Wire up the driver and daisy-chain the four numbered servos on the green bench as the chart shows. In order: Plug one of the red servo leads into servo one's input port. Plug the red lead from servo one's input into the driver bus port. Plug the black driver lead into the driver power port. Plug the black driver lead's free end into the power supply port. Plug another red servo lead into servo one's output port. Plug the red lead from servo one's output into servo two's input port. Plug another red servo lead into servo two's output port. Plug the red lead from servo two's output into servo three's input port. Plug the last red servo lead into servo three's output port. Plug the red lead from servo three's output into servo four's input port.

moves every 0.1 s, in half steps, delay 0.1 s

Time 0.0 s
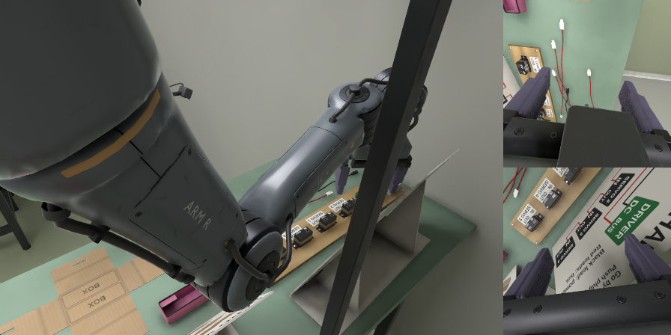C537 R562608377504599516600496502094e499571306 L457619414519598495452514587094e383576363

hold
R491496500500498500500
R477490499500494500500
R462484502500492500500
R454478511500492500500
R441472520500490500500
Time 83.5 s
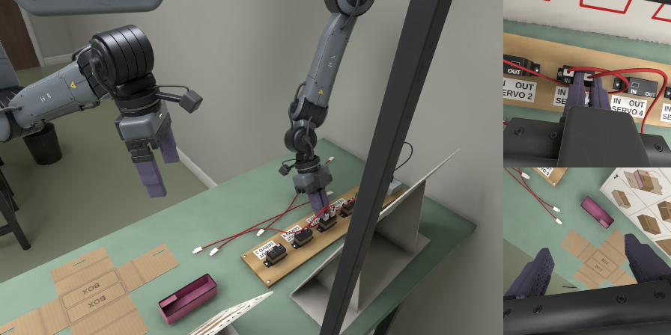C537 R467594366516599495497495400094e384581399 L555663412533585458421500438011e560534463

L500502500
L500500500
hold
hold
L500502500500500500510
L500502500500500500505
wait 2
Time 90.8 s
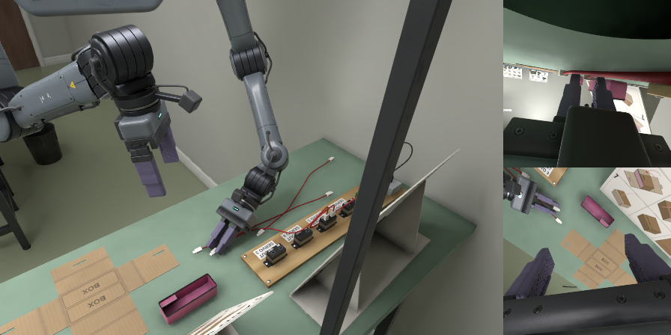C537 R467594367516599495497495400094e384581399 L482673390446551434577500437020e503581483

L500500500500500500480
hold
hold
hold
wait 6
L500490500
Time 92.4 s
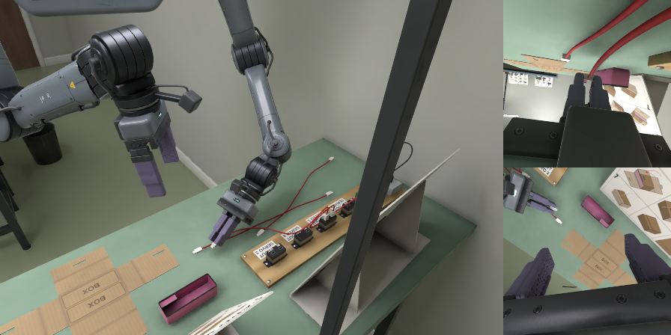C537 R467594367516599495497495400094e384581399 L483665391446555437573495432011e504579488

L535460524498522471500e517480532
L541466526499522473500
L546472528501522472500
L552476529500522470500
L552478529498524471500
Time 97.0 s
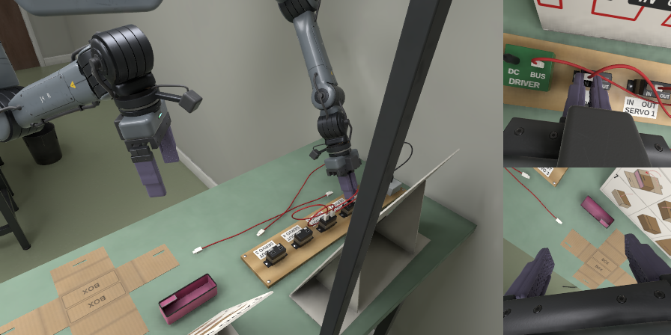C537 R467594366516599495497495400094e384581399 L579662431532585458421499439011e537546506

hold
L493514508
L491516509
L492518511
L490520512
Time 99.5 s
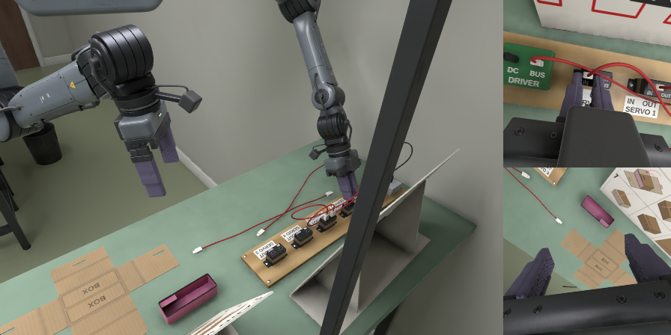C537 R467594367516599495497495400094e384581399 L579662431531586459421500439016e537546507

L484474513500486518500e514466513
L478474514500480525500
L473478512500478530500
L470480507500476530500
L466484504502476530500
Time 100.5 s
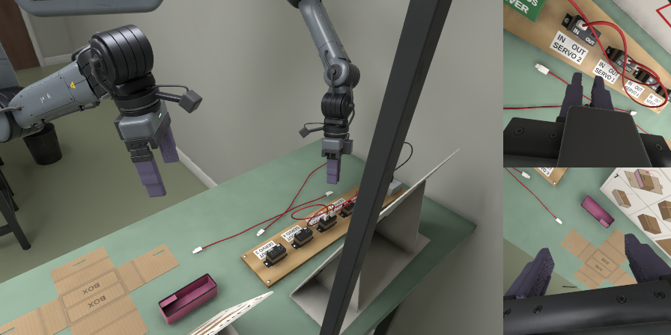C537 R467594367516599495497495400094e385581399 L563652436501594467456471415016e539537511

L460498494501476531500e501508493
L460498494502478530500
L460500489502478530500
L460502489500478530500
L462504488500476530500
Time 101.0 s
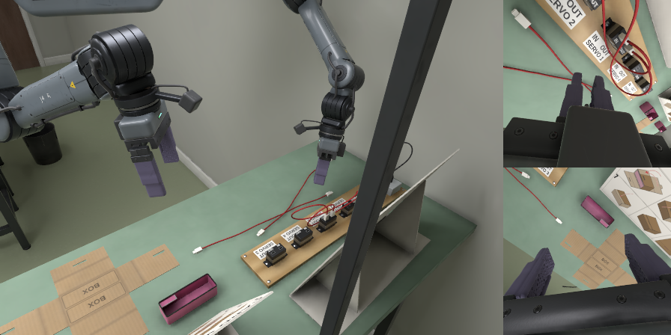C537 R467594367516599495497495400094e384581399 L552651433480592466489463408016e538542509

L462504488501476531500
L463504486501476531500
L464506487501476531500
L464506487500478530500
L465506485502478529500
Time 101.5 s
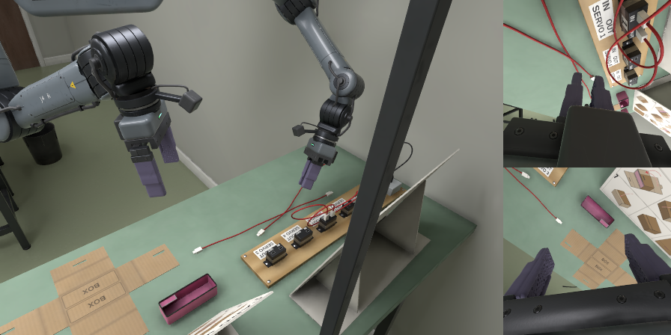C537 R467594367516599495497495400094e384581399 L542652430464585460518465408016e535548507

L465508485502476530500
L465508485501476531500
L467510486500478530500
L469512485500478530500
L471512484500476530500
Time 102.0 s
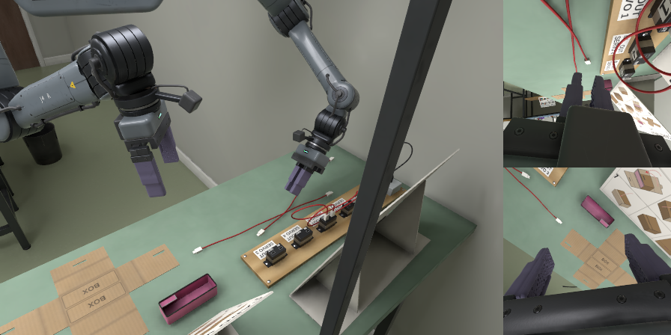C537 R467594367516599495497495400094e384581399 L533654426451573452547475415016e530556503

L469514485502476530500
L473518483502476530500
L477520483500476530500
L481522485500480525500
L484524486501486520500
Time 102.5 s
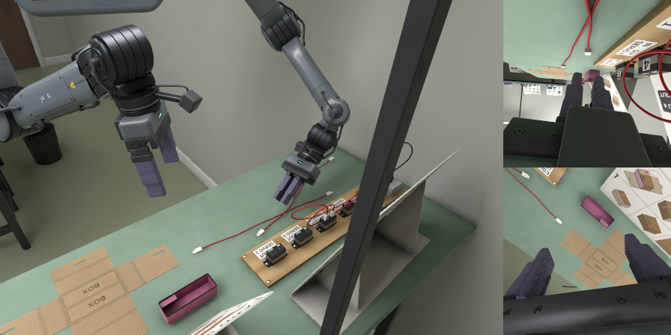C537 R467594367516599495497495400094e384581399 L525659421445558440570492429016e525564497

L492518489500490513500
L495512496
L497506499
hold
hold
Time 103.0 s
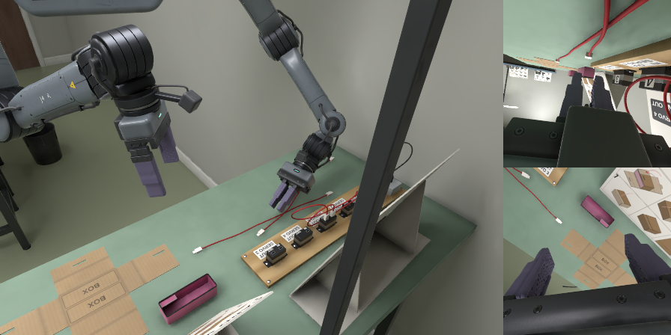C537 R467594367516599495497495400094e384581399 L523663419444552436575500434016e524568491

hold
L494504492500500500504
L487510484
L481512476
L477512474
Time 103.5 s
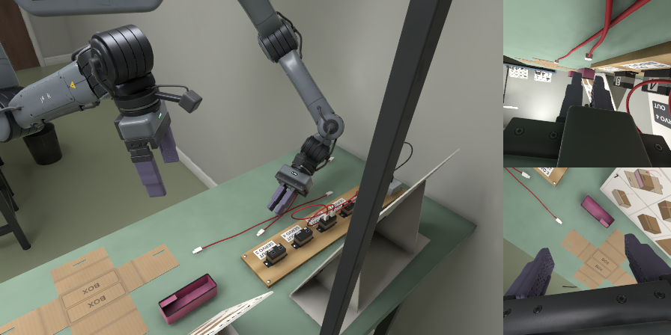C537 R467594367516599495497495400094e384581399 L521664416444552436575500434016e523569490

L475514470
L475514470
L476516472
L479520477
L487524484
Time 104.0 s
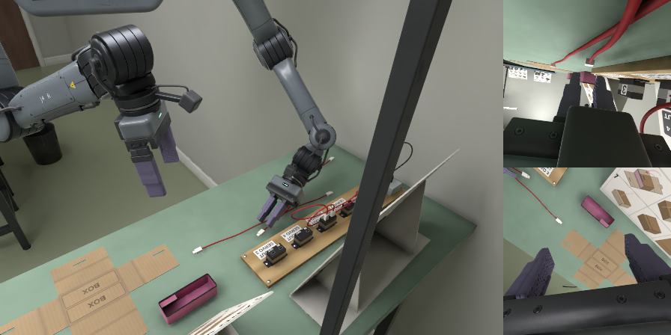C537 R467594367516599495497495400094e384581399 L514668409444552436575500434020e520573486

L494524492
L496518497
L498510501
hold
hold
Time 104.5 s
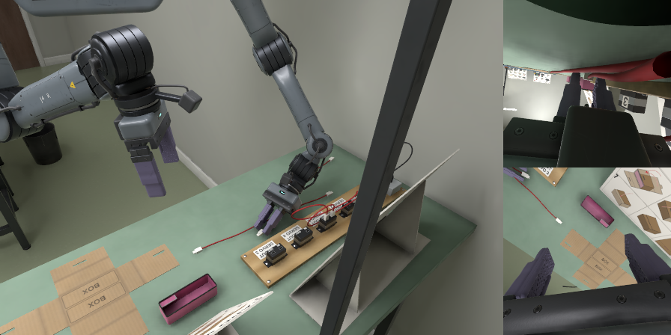C537 R467594367516599495497495400094e384581399 L513673407444552436575500434020e520575480

L502500499502500499480
hold
hold
hold
hold
hold
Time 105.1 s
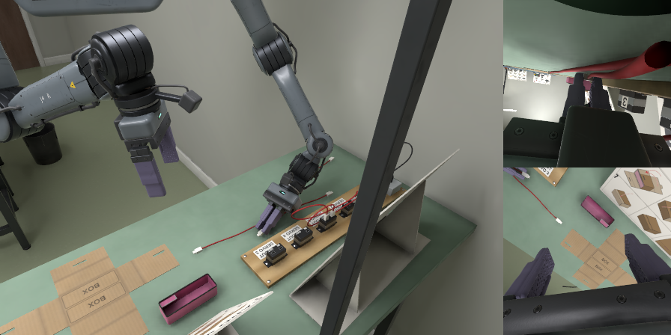C537 R467594367516599495497495400094e384581399 L513673407444553436575500434011e520575480

hold
hold
L500490500
L500480500499500498500
L502470504499504494500
L503462505500510487500
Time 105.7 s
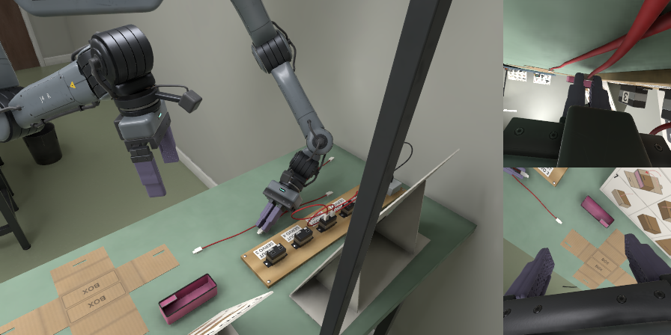C537 R467594367516599495497495400094e384581399 L513670407444553436575499434011e519575483

L508460507499516478500
L512462510499522473500e517470545
L516464514498524471500e525466539
L522468516498524470500
L525470516498524470500
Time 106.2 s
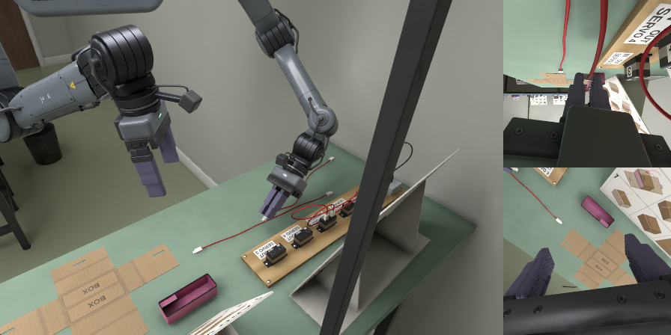C537 R467594367516599495497495400094e384581399 L516659410448566446560483422011e521568496

L529472516498524471500
L533476519500524470500
L534478518499524469500
L536480517499522469500
L539482518499522469500
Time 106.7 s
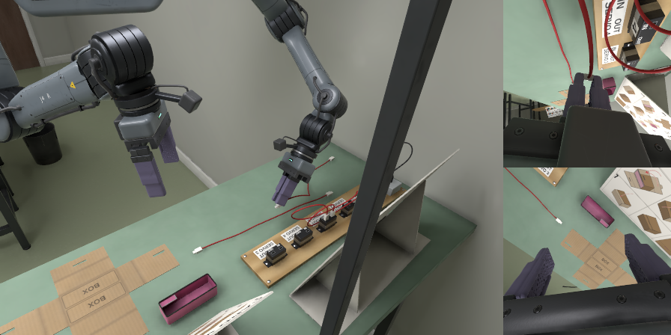C537 R467594367516599495497495400094e384581399 L525653415458579456533468411011e528559502

L540484520500524470500
L542486519500524470500
L542488516498522470500
L543488513498522470500
L544490515499524469500
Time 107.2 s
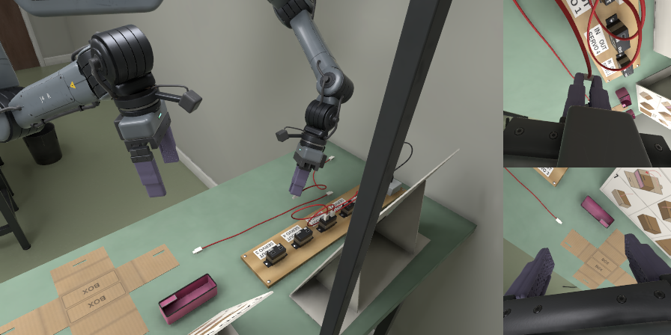C537 R467594367516599495497495400094e384581399 L536649420474589463503462408011e534550506

L546490514499524469500
L546492514500522470500
L546496514500522470500e516472505
L547496511499524469500
L549496511499524469500
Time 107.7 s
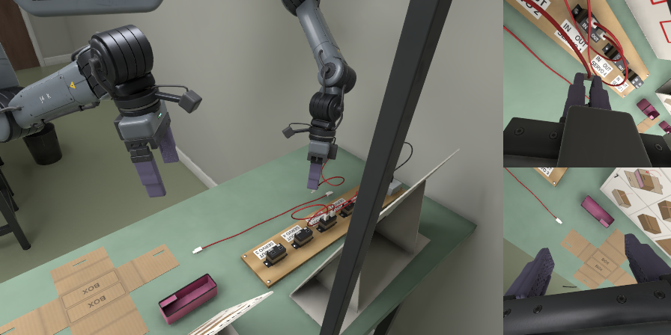C537 R467594367516599495497495400094e384581399 L549647423492594466471465411011e538542508

L548498509499522469500
L548500509499522469500
L548502509499524469500
L548506509499524469500
L547510507499522469500
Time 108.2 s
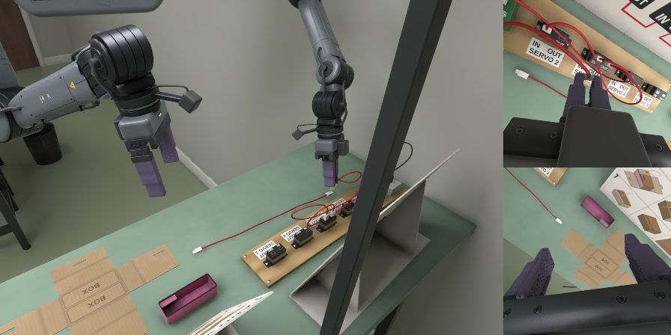C537 R467594367516599495497495400094e385581399 L562646426512593465443478421011e540537510

L543514504499522469500
L539520502498524470500
L535526502498522471500e500512491
L526532502499518478500
L518536500500512482500
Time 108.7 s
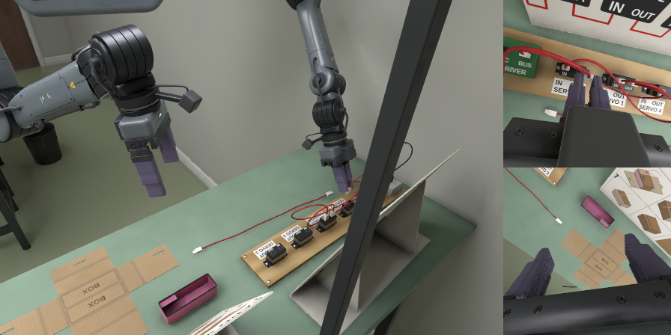C537 R467594367516599495497495400094e385581399 L573652427529587460424496435011e540538509

L506536499500506491500
L500530500
L500518500
L500508500
hold
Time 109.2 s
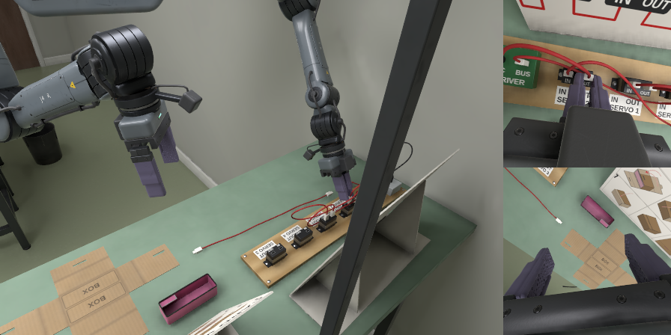C537 R467594367516599495497495400094e384581399 L574660427533585458421500439011e537545507

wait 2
L501502502
L501504502
L500506500
hold
L500504500
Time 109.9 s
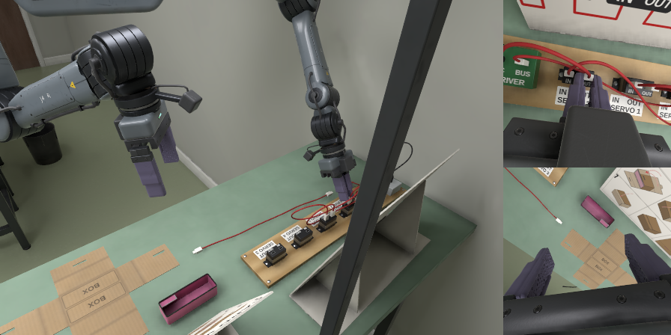C537 R467594367516599495497495400094e384581399 L574660427532585458421500439011e537546506

L501504502
hold
L498502501
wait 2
L498504501
L496508502
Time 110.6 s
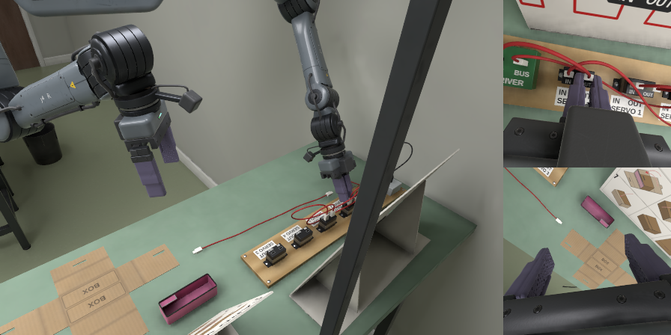C537 R467594367516599495497495400094e384581399 L575661427533585458421500439011e537546506

L496510505
L496510505
L495512507
L495514507
hold
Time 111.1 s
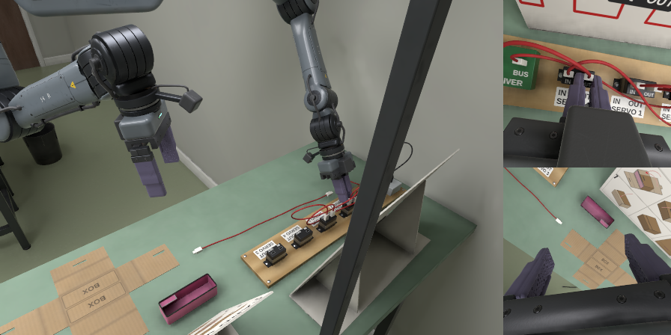C537 R467594366516599495497495400094e384581399 L575662427533584457421500439011e536547506

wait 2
L491514509
L492518511
L490520512
L490520512
hold
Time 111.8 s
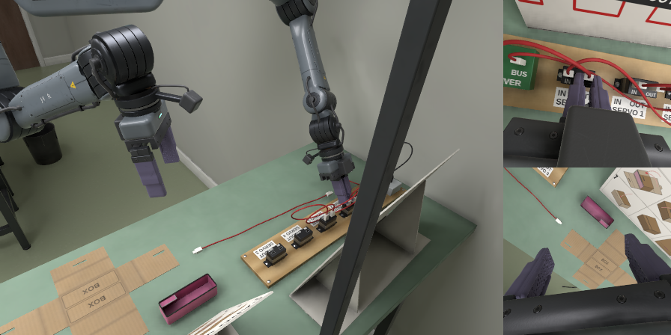C537 R467594366516599495497495400094e384581399 L574663427534583456421500439011e535548506

L492514511
L495510507
L496506505
L496502502
L498502501
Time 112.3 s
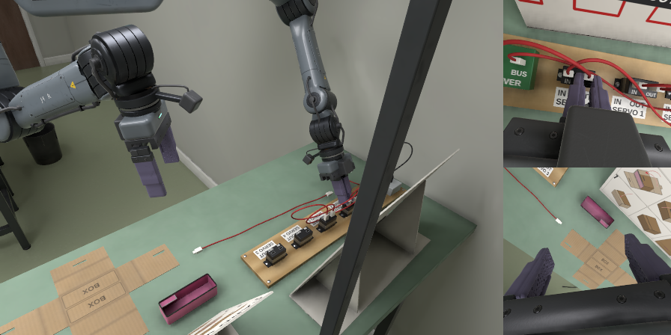C537 R467594366516599495497495400094e384581399 L574663427533584457421500439011e535548506

L498500501
hold
hold
L498500501500500500510
L498500501500500500505
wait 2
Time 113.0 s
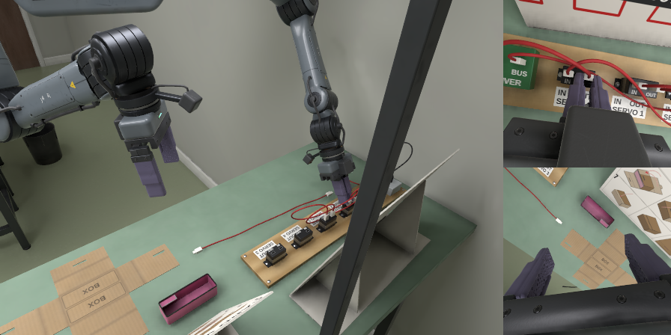C537 R467594367516599495497495400094e384581399 L574663427533585458421500439011e536548506

hold
hold
hold
hold
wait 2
L498498501
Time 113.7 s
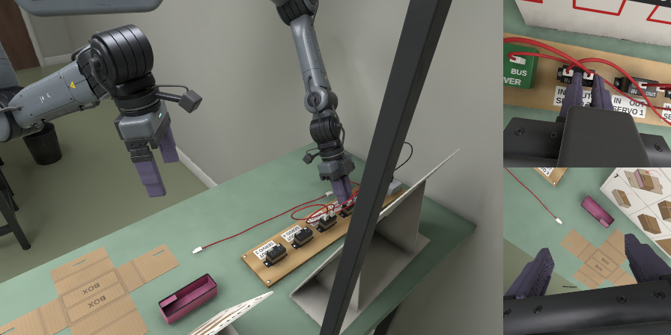C537 R467594367516599495497495400094e384581399 L574663427533585458421500439016e536548506

L496490505
L493482508
L492474511
L489466510501502502500
L485458506502504504500e522456511
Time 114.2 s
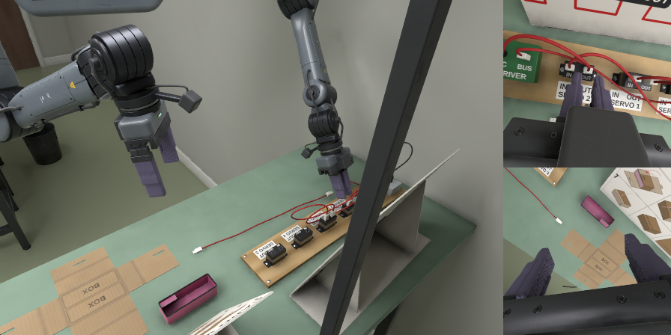C537 R466594367516599495497495400094e384581399 L573658429533585458421500439016e536544508

L471460504506506508500
L447468507512512514500
L428482513515518519500
L421498517517520523500
L418512521519520524500
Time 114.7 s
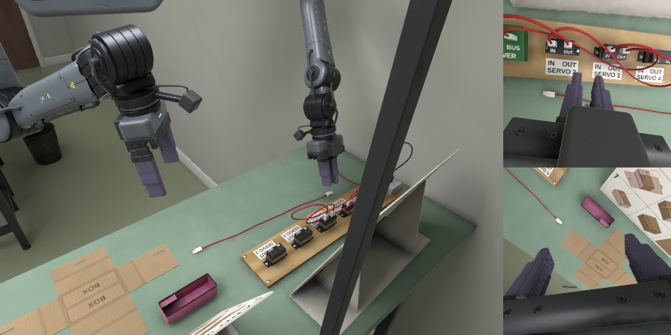C537 R467594367516599495497495400094e384581399 L559650431517592464415495448016e543532510

L421520526521520523500e524492473
L426524532523522522500
L434526537523522522500
L441530543522522520500
L450530547524522519500
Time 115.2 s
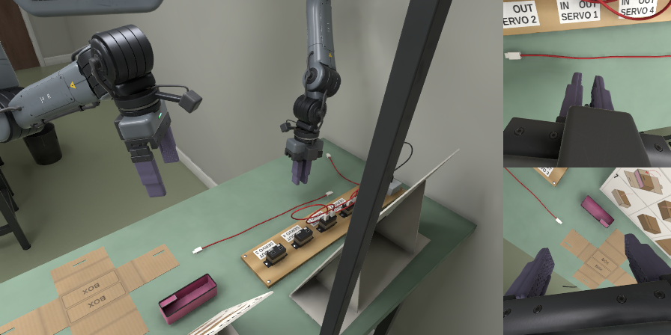C537 R467594367516599495497495400094e385581399 L539656440492598482408486464016e548531504

L458530549525522518500
L469528553527520517500
L478526557528520515500
L492522558527520513500
L505520561529520512500
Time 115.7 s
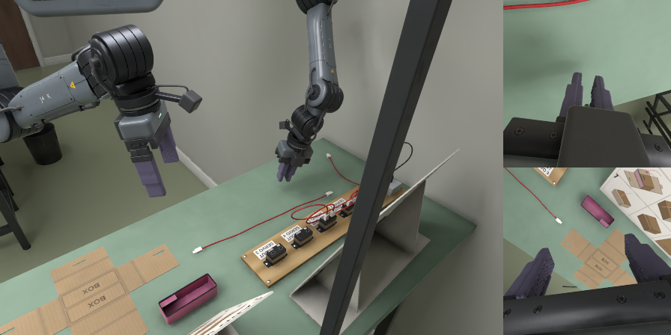C537 R467594367516599495497495400094e385581399 L530664455476597509405479478016e548539498

L518516563532518510500
L530510561533516507500
L543504561534516505500
L558496558535516502500
L567488555534512500500e505522445
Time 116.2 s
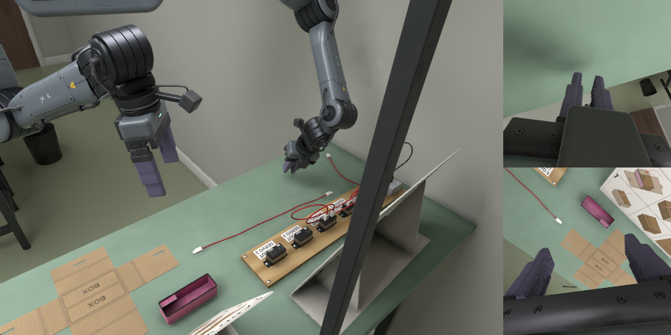C537 R467594367516599495497495400094e384581399 L538667472473587541404477487016e547548488

L578480549535510497500e515510433
R500500500 L589472544536508492500e517506425
L590464534533506489500e515502426
L580460528528504490500e514498432
L572460521527502490500e512492428
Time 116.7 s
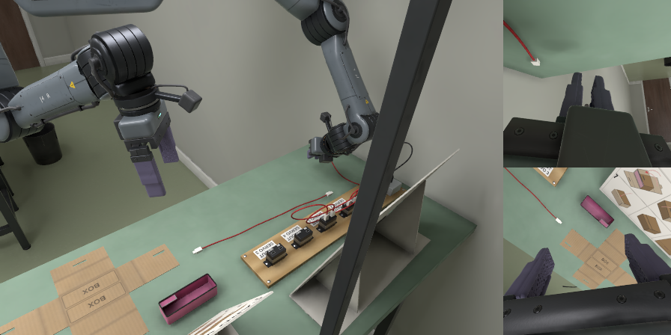C537 R466594367516599495497495400094e384581399 L560659483481571568402485488016e550551471

L565460516524500490500e512490428
L562458510521500489500e507490433
L552462509518500491500e501494443
L541468505513498491500e498496454
L530476505510498493500e497498468
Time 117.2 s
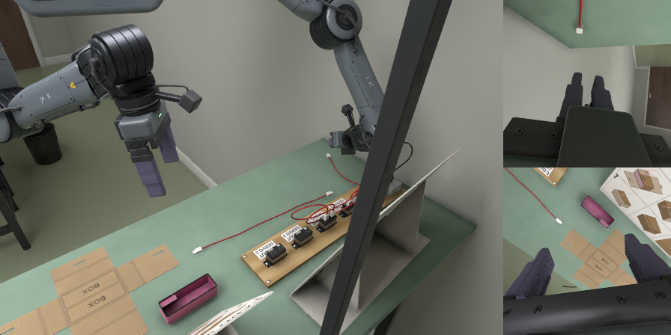C537 R467594367516599495497495400094e384581399 L576649487486558580401496486016e553549453

L519482501507500496500e496500480
L507492501504500498500e499502489
L503498501502500499500
hold
hold
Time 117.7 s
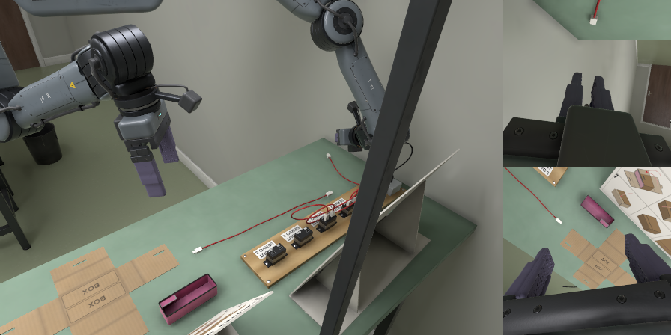C537 R466594367516599495497495400094e384581399 L580646487487555583401500485016e552548448

hold
R500510500e500510500 L500510500e501508502
R500526500e500526500 L500526500e501524502
R498542501e500540500 L498542501e497542499
R500550500e499544503 L498550501e492552493
R500550500e497544504 L500552500e489554492
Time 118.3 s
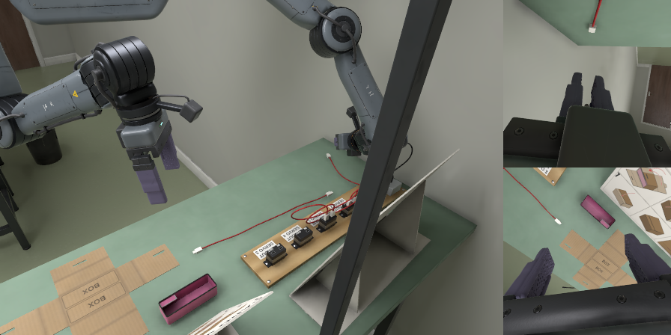C537 R466600367516599495497495400094e384586399 L580651487487555583401500485016e552554448

R500544500e498542501 L502544499e496546497
R500540500e500540500 L502540499e504538503
R500530500e503540496 L503530501e512526510
R500514500e504524495 L500514500e512510510
hold
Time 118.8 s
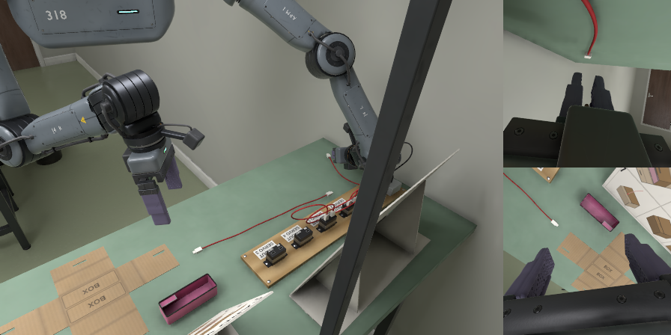C537 R466611367516599495497495400094e384598399 L580663487487555583401500485016e551566447

hold
hold
hold
L499506512500500500504
L496510522
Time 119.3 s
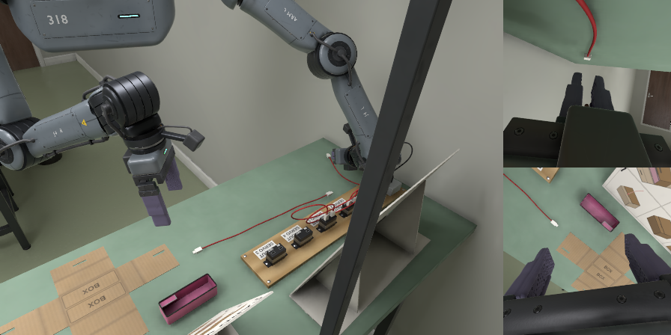C537 R466612367516599495497495400094e384599399 L580663487487555583401500485016e552566448

L494512532e504498512
L495512537e506496511
L496512539e502498512
L496514539e499502514
L496516539
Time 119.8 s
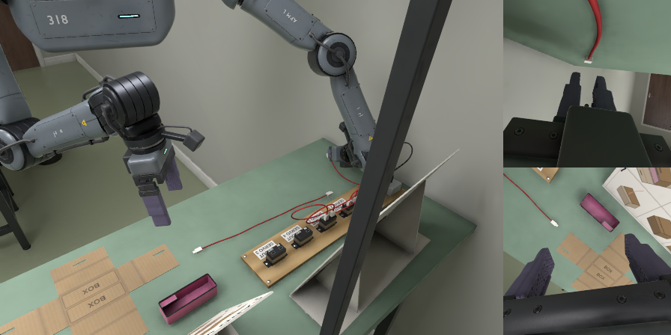C537 R466612366516599495497495400094e384599399 L578666496487554583401500485020e553566451

L494520535
L496524522
L498526510
L498520501
L500510500
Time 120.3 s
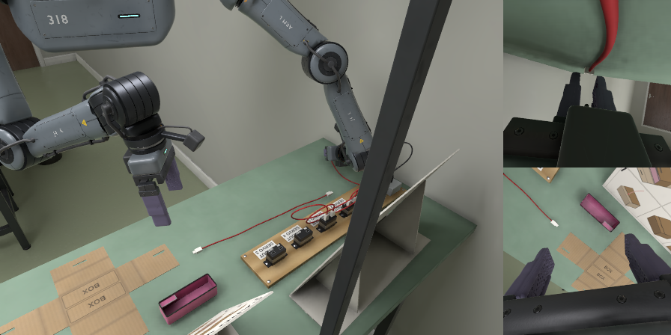C537 R466612367516599495497495400094e384599399 L577672503487555583401500485020e549572452

L503502501501498497500
hold
L500500500500500500500
hold
L500500500500500500480
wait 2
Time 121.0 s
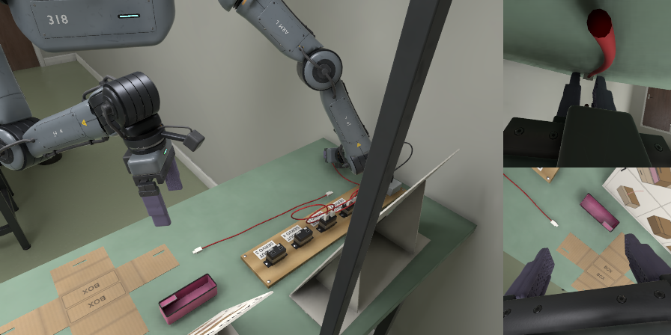C537 R466612367516599495497495400094e384599399 L577673503487554583401500484020e546574451

hold
hold
hold
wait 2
R500496500 L500496500
R500484500e500482500 L500482500e502482499
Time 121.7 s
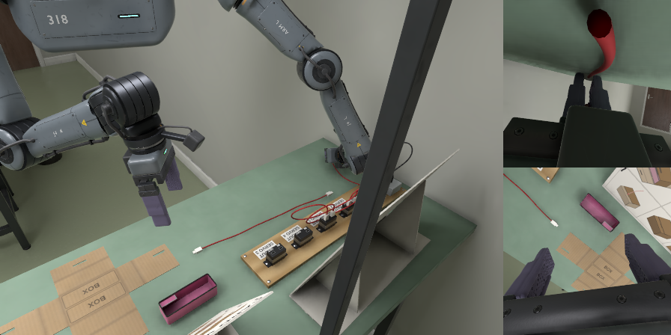C537 R466612367516599495497495400094e384599399 L577673503487554583401500484011e546574451

R502466499e500464500 L502466499e499466498
R502452499e501456497 L499454498e505450502
R500448500e503456496 L497448499e515440508
R500452500e501458497 L501450502e510446506
R500458500e500460500 L501458502e501458502
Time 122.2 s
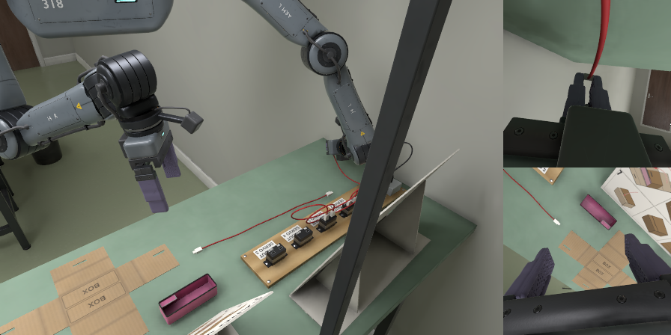C537 R466602367516599495497495400094e385590398 L577663503487554583401500484011e549563452

R498466501e498462501 L497466499e494470497
R500478500e497466506 L499478498e479488491
hold
L498500501
hold
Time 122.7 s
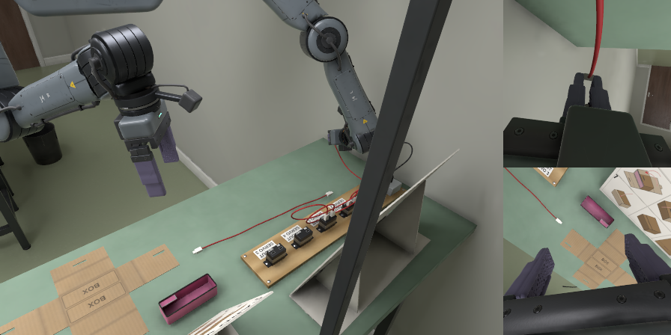C537 R467594366516599495497495400094e384581399 L577656503487555583401500484011e546557451

hold
hold
L500500500
hold
hold
L500492500
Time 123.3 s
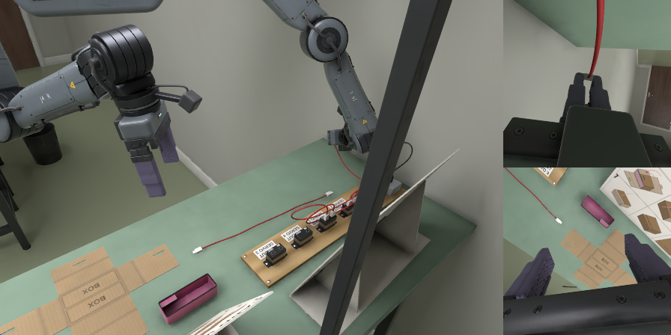C537 R467594367516599495497495400094e384581399 L577656503487554583401500484011e547557451

L500482500
L499470498495498498500
L495462491486496494500
L486458473477494492500
L471456454472492490500
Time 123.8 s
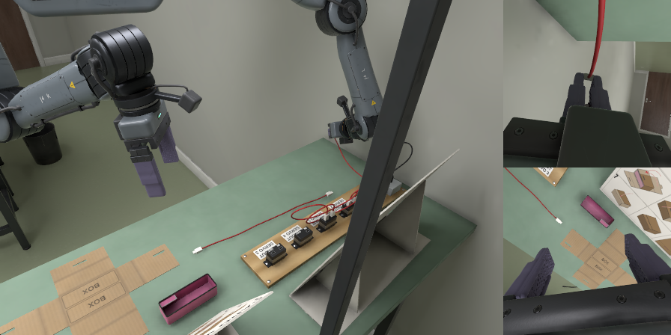C537 R467594367516599495497495400094e385581399 L576648502487561579402503482011e556543458

L459462436468492487500
L452468421468490487500
L446478411468490487500
L446486406468490487500
L447492408468492487500
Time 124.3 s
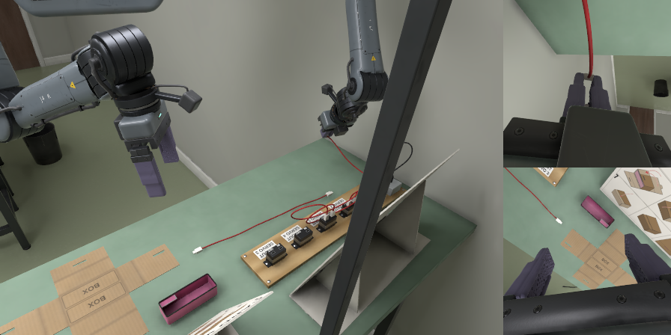C537 R467594367516599495497495400094e385581399 L564640482491582557404509473011e564518473

L449496407469492489500
L450500405468492487500
L451502404468490487500
L451504404467490488500
L453504403467492488500
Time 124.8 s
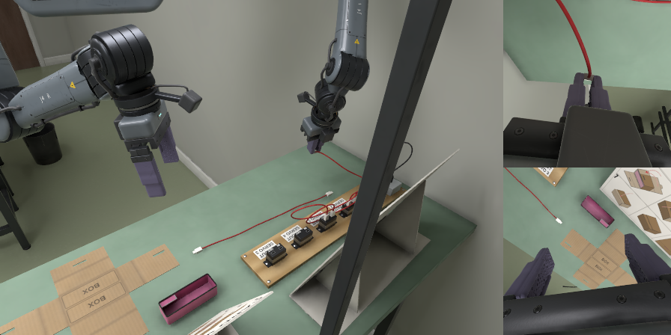C537 R467594367516599495497495400094e385581399 L551639455499595530408511462011e564513477

L456506403468492487500
L457508401467492486500
L457508401467492486500
L458510403468492487500
L459512402468492487500e496538463
